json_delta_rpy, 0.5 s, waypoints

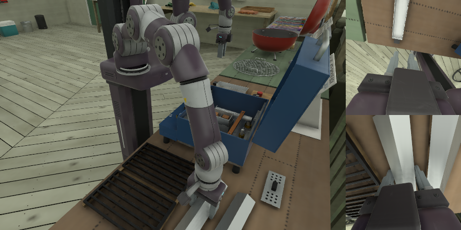R 470 -392 13, -1 1 -100, 100 -9 -1, 58. L 201 396 218, 0 0 -100, 0 -100 0, 28. Base. Camera 582 -745 594, -44 70 -56, 85 53 0

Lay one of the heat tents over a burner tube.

{"right": {"position": {"x": 0.8, "y": -0.6, "z": 17.9}, "rotation": {"roll": -0.1, "pitch": -0.3, "yaw": -0.5}, "grip": 0.51}, "left": {"position": {"x": 0.1, "y": 0.3, "z": 0.0}, "rotation": {"roll": 0.0, "pitch": 0.4, "yaw": -0.4}}, "base": {"forward": 0.1, "left": 0.0, "turn_left": 0.0}}
